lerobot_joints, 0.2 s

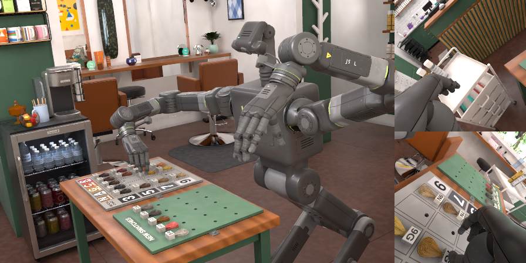R joints 79 76 -74 102 124 -72 -70, 401 -300 891, 1 8 -100, 1 100 8, 20, tips 16 22 123, 15 72 125, 6 43 74, -10 40 66, -22 39 59. L joints 2 111 30 98 105 -75 19, 437 434 1149, 0 0 -100, -100 0 0, 96, tips 15 12 123, 21 -106 124, 4 -106 125, -13 -107 122, -28 -104 102. Torso joints 226. Base. Camera 1007 1127 1430, -50 -83 -26, -84 53 -8
{"right_j1.pos": 78.8, "right_j2.pos": 75.9, "right_j3.pos": -74.4, "right_j4.pos": 102.4, "right_j5.pos": 124.2, "right_j6.pos": -72.4, "right_j7.pos": -69.8, "right_grip.pos": 21, "right_thumb_x.pos": 15.6, "right_thumb_y.pos": 22.5, "right_thumb_z.pos": 123.5, "right_index_x.pos": 15.0, "right_index_y.pos": 71.7, "right_index_z.pos": 125.1, "right_middle_x.pos": 6.1, "right_middle_y.pos": 43.3, "right_middle_z.pos": 74.3, "right_ring_x.pos": -9.8, "right_ring_y.pos": 40.3, "right_ring_z.pos": 66.2, "right_little_x.pos": -21.5, "right_little_y.pos": 39.4, "right_little_z.pos": 59.4, "left_j1.pos": 2.2, "left_j2.pos": 111.4, "left_j3.pos": 29.8, "left_j4.pos": 98.2, "left_j5.pos": 104.6, "left_j6.pos": -75.4, "left_j7.pos": 19.0, "left_grip.pos": 100, "left_thumb_x.pos": 15.0, "left_thumb_y.pos": 12.0, "left_thumb_z.pos": 123.1, "left_index_x.pos": 21.1, "left_index_y.pos": -105.6, "left_index_z.pos": 124.2, "left_middle_x.pos": 4.0, "left_middle_y.pos": -106.2, "left_middle_z.pos": 125.3, "left_ring_x.pos": -12.6, "left_ring_y.pos": -106.9, "left_ring_z.pos": 121.5, "left_little_x.pos": -28.2, "left_little_y.pos": -104.4, "left_little_z.pos": 102.2, "t1.pos": 226.5, "forward.pos": 0.0, "left.pos": 0.0, "turn_left.pos": 0.0}

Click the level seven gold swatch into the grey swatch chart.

{"right_j1.pos": 78.6, "right_j2.pos": 76.0, "right_j3.pos": -74.0, "right_j4.pos": 102.1, "right_j5.pos": 125.7, "right_j6.pos": -72.9, "right_j7.pos": -70.3, "right_grip.pos": 21, "right_thumb_x.pos": 14.5, "right_thumb_y.pos": 22.1, "right_thumb_z.pos": 124.5, "right_index_x.pos": 14.7, "right_index_y.pos": 71.6, "right_index_z.pos": 125.0, "right_middle_x.pos": 6.0, "right_middle_y.pos": 43.6, "right_middle_z.pos": 73.9, "right_ring_x.pos": -9.8, "right_ring_y.pos": 39.9, "right_ring_z.pos": 65.6, "right_little_x.pos": -21.4, "right_little_y.pos": 39.2, "right_little_z.pos": 59.4, "left_j1.pos": 2.3, "left_j2.pos": 111.6, "left_j3.pos": 30.0, "left_j4.pos": 98.1, "left_j5.pos": 104.8, "left_j6.pos": -75.6, "left_j7.pos": 18.9, "left_grip.pos": 100, "left_thumb_x.pos": 15.0, "left_thumb_y.pos": 12.0, "left_thumb_z.pos": 123.1, "left_index_x.pos": 21.1, "left_index_y.pos": -105.6, "left_index_z.pos": 124.2, "left_middle_x.pos": 4.0, "left_middle_y.pos": -106.2, "left_middle_z.pos": 125.3, "left_ring_x.pos": -12.6, "left_ring_y.pos": -106.9, "left_ring_z.pos": 121.5, "left_little_x.pos": -28.2, "left_little_y.pos": -104.3, "left_little_z.pos": 102.2, "t1.pos": 225.5, "forward.pos": 0.0, "left.pos": 0.1, "turn_left.pos": 0.0}
